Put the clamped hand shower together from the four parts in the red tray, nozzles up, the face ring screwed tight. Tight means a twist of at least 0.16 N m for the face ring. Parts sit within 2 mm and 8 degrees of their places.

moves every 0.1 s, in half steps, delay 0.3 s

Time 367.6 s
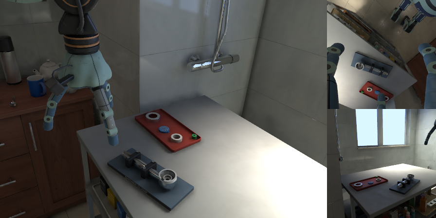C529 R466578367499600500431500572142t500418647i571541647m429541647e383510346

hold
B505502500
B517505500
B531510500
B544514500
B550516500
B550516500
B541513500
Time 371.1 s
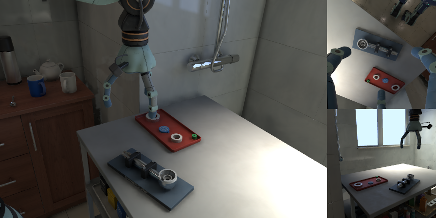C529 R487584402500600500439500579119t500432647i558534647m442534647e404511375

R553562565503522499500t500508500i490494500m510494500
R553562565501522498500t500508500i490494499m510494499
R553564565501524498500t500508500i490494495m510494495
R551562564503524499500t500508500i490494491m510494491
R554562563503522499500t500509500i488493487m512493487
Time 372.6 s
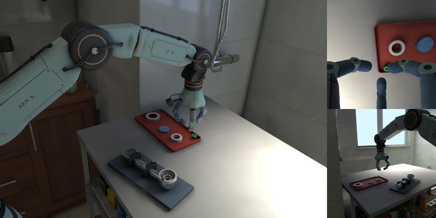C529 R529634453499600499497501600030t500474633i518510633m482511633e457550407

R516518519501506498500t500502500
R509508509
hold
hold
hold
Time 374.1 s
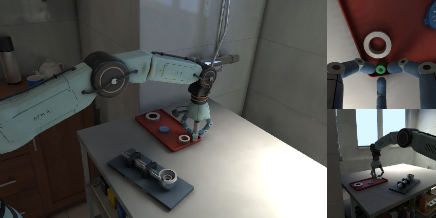C529 R536650461500600500512500599025t500480633i518510633m483510633e465571415

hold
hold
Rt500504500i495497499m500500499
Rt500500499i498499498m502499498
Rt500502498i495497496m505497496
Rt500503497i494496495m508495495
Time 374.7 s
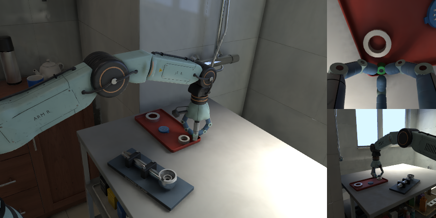C529 R536650462500600500512500599016t500484633i514508633m486508634e465571415

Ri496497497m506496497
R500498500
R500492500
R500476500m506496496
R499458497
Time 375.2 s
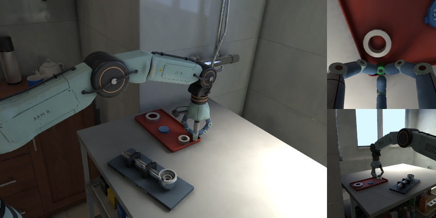C529 R536649462500600500512500599016t500483633i513507632m486508633e465571415

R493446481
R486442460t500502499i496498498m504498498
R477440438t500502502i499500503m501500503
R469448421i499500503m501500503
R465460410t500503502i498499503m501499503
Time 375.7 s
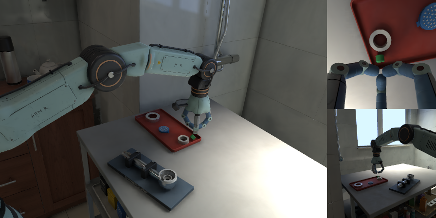C529 R535640459500600500512500599006t500487630i509505630m492504629e464566413

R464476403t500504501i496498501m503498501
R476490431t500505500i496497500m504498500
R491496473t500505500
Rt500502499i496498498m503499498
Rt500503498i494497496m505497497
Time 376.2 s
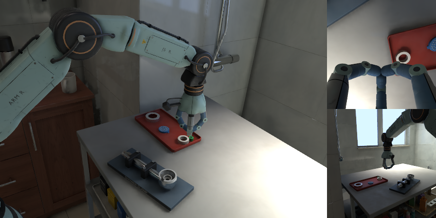C529 R526630437501600500513500599000t500491633i507504634m493504633e453542400

R502504505500500500500t500501497i496498496m504498496
R503510512t500496499i502501498m498501498
R507518528500502500500t500490500i509505499m491505499
R511528541500504500500t500489500i511507499m489507499
R516538554500504500500m491506500
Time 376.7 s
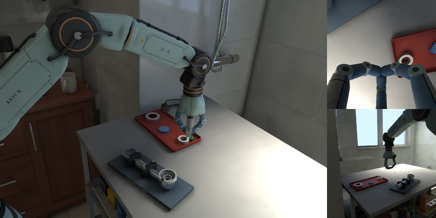C529 R526630436500600500512500599000t500491633i506503634m494503633e452540399

R518544564500504500500
R516544563500504500500
R513538555502504501500
R511528541
R509520528501502498500
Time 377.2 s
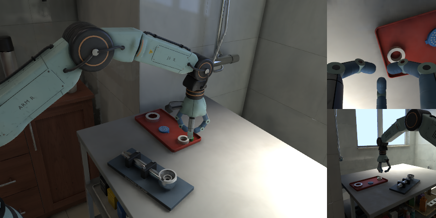C529 R530639449500600499516501599024t500480633i517510632m483510632e458550406

R505512518
hold
hold
hold
R501508498
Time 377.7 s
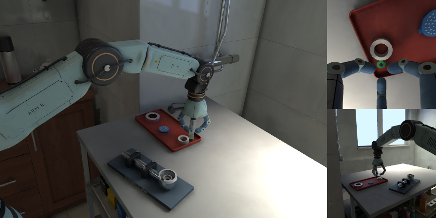C529 R532645458500600499518501598025t500480633i518510632m482510632e462562412

R503518499
R503520499
R500516500
R500512500
R500508500
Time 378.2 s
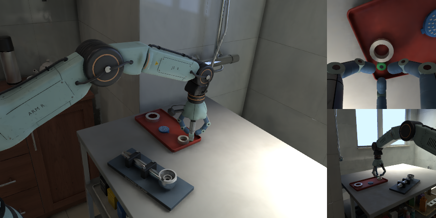C529 R533647458500600500518500598025t500480633i518510632m482510632e462562412

R500504500
hold
hold
Rt500506500i496497500m504497500
hold
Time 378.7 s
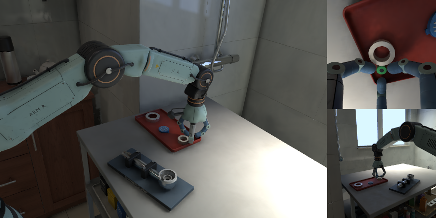C529 R533650458500600500518500598025t500480633i518510632m482510632e463563412

Ri496497500
Rt500504500i496498500m504498500
Rt500504500i496498500m504498500
Rt500501500i498499500m504498500
R500502500t500501498i497498498m502499498
Rt500503497i495497496m505497496
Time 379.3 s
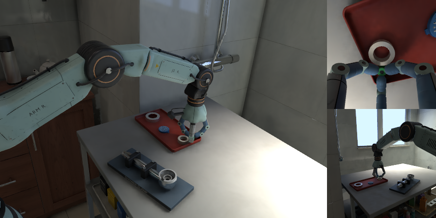C529 R533650458500600500518500598014t500486633i513507633m487508633e463563412

Rt500505496i492496494m507496494
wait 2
R500496500
R500486500
R499470497
R497456492
R492444474
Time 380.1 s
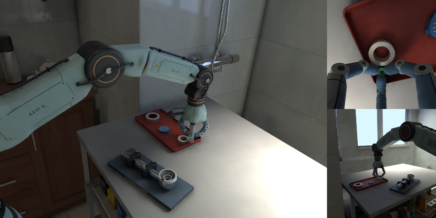C529 R533649458500600500518500598013t500486633i513507633m487507633e463563412

R486440456
R477444436
R472452420
R470468410
R469480408
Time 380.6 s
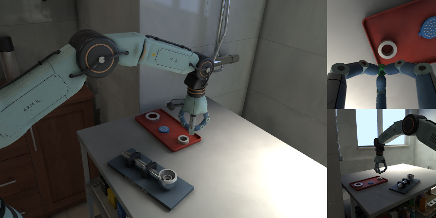C529 R531639454500600500518500598013t500486633i513507633m487507633e459554408

R467490407
R468496405
R469498403
R468498405
R469500412
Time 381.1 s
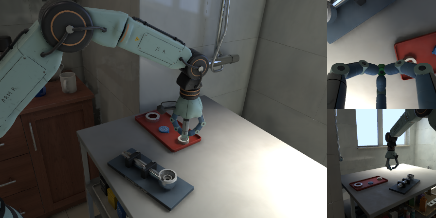C529 R522630429500600500518499598013t500486633i513507633m487507633e449535395

R473502418
R476504433
R480504444
R486502460
R492504474
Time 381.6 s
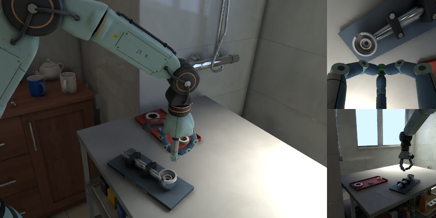C529 R514629404500600501518499598013t500486633i513507633m487507633e440525385

R497504488
R499506497
hold
R500504500
hold
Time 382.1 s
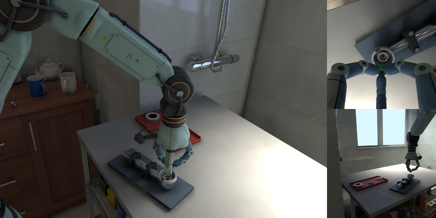C529 R511630395500600500518500598013t500486633i513507633m487507633e438523382

hold
hold
R493510501
R488520503
R490524502
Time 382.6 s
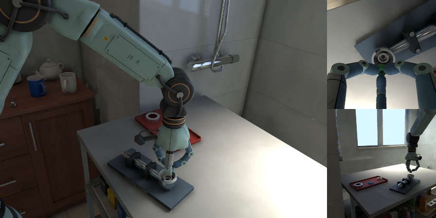C529 R510631395500600500518500598013t500486633i513507633m487507633e438523382

R496524500
R500520500
R500516500
R500514500
R500512500
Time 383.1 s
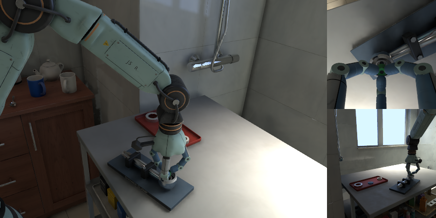C529 R509637395500600500518500598013t500486633i513507633m487507633e439524383

hold
hold
Rt500503498i494496496m506497496
Rt500501500i498499499m502499499
Rt500499500i501501500m499501500
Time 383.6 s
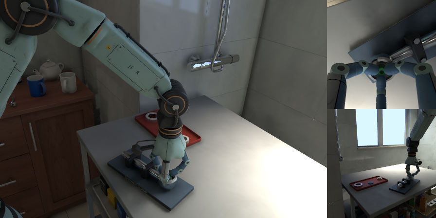C529 R509639395500600500518500598013t500486633i513507633m487507633e440525383

Rt500497500i503502500m497502500
Rt500496500i504502500m496502500
Rm497501500
Rt500497500m498501500
Ri502501501
Rt500498501i502501501
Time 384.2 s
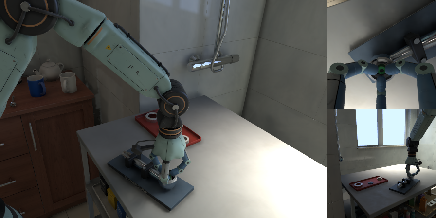C529 R509639395500600500518500598017t500484632i514508632m485508632e440525383

Rm499501501
hold
Rt500498501i502501501
hold
Rt500491501i508505501m495504500
R500494500t500482502i516509501m487508500
R501486503500502500500t500481502i517510501m485509500
R504476515500504500500t500489501i509506500m492505500
R509470531500506500500t500501499i500500499m499501500
R515478556500508500500t500505499
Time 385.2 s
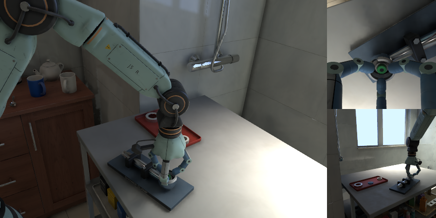C529 R508639395500600500518500598035t500474633i522513633m479512633e440524383

R520490578500508500500i497498500m502499500
R525498592500508500500i498499500
R525502596502508501500
R526502599502508501500
R526504599501508498500
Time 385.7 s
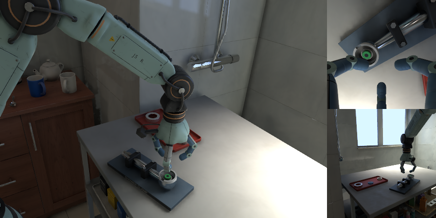C529 R511633404500600500523500597050t500467633i529517632m472516633e441526386

R524508598501508498500
R523514595503508499500
R523526586503508499500
R522536579502506501500
R518538564502506501500
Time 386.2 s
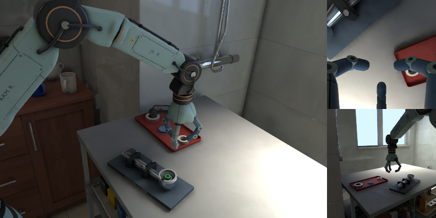C529 R519634433500600499531501595048t500468633i528516633m473516633e448536398

R513534546
R507526532501502498500
R505518522501502498500
R504510511
hold
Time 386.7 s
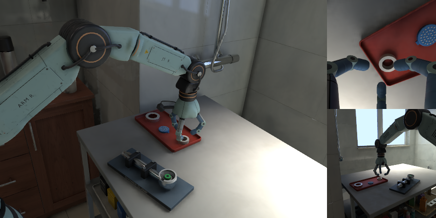C529 R524642452499600500537501593048t500468633i528516633m473516633e456550408

hold
hold
R499508502
R499516502
R498518499
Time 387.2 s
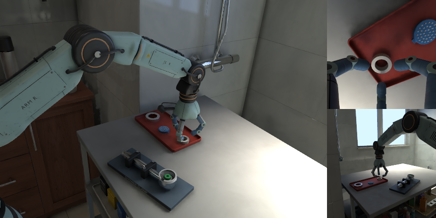C529 R525645455500600500537500593048t500468633i528516633m473516633e457553410

R498516499
R500514500
R500510500
R500504500
hold
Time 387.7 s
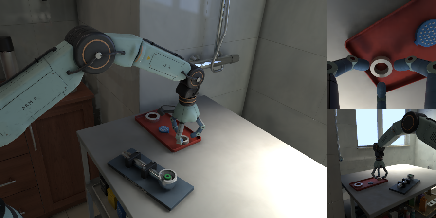C529 R525648455500600500537500593048t500468633i528516633m473516633e458554410

hold
Rt500504500i496497500m504498500
hold
Ri496498500m504497500
Rt500504500i496498500m504497500
Rt500506500i496498500m504497500
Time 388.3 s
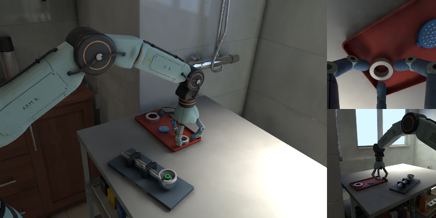C529 R525650455500600500537500593046t500469633i527516633m473516633e458554411

Ri496498500m504498500
Rt500501499i498499499m502499499
Rt500502497i495497497m505497497
R500500500
R500494500t500503498
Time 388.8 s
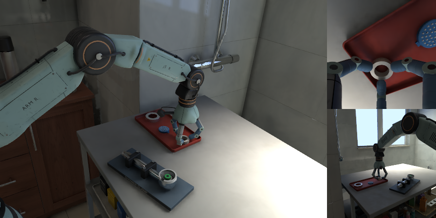C529 R525649455500600500537500593036t500474634i523513633m478513633e458554411

R500480500
R501464498
R498452486
R491442467
R487440449
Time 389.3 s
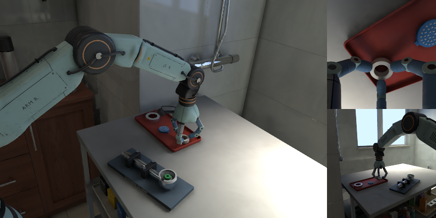C529 R525647455500600500537500593036t500474632i523513633m478513633e457553410

R483444434
R480456422
R479468414
R478478412
R479488410
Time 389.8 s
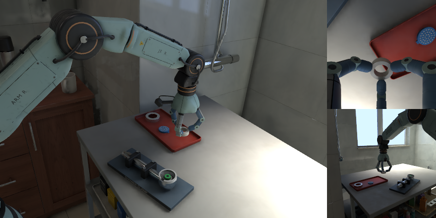C529 R522633445500600500537500593036t500474632i523513633m478513633e451541403

R477496409
R477500409
R477500414
R478502416
R482502427
